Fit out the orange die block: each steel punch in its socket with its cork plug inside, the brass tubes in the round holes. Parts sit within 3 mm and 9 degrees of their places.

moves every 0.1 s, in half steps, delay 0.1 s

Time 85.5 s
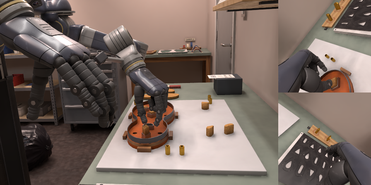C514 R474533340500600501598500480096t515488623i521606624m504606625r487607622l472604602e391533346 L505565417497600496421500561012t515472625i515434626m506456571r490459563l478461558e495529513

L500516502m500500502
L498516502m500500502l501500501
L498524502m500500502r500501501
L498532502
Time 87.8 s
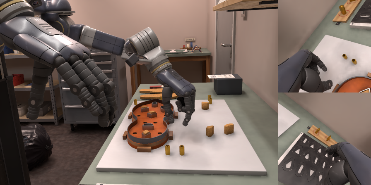C514 R474532340500600500598500480096t515488623i521606624m504606625r487607622l472604602e391533346 L530567423498600498417499555014t515474625i515433626m506457574r490460566l479461559e496526516

L577504522502492498500
L559510516501494496500
L531518509
L510522506
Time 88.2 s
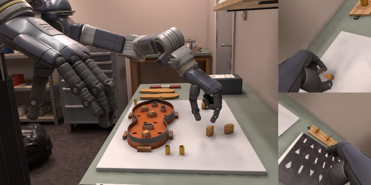C514 R474533340500600500598500480096t515488623i521606624m504606625r487607622l472604602e391533346 L546569426500600500414500551014t515474625i515433626m506457574r490460566l479461559e496526515

L501514504
hold
L496498501500500500500
hold
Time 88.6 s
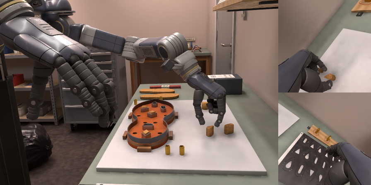C514 R474533340500600500598500480096t515488623i521606624m504606625r487607622l472604602e391533346 L547572427500600500414500551014t515474625i515433626m506457574r490460566l479461559e496527515

L498500502
L498508502
L498514502
L498514502
